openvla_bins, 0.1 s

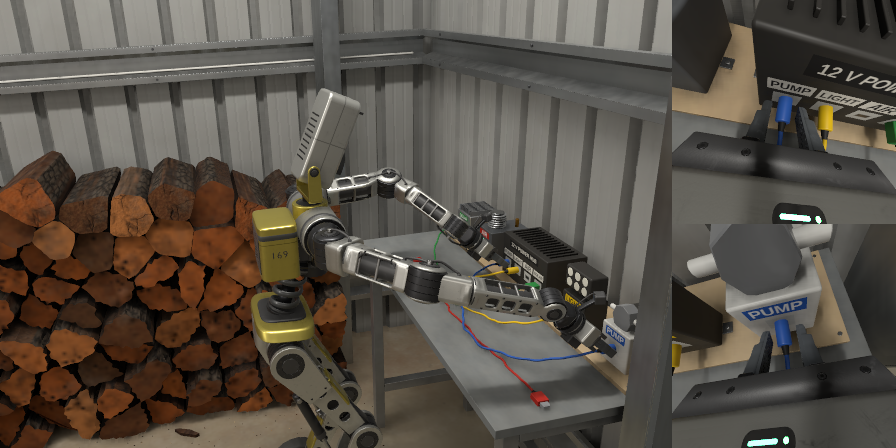R 644 296 1454, 75 54 37, 22 33 -92, 34. L 529 119 1941, 77 53 37, 22 33 -92, 34. Base. Camera 882, -5 -94 -35

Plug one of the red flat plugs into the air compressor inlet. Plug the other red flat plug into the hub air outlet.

127 127 127 128 128 128 79 127 127 127 128 128 128 79 128 128 128
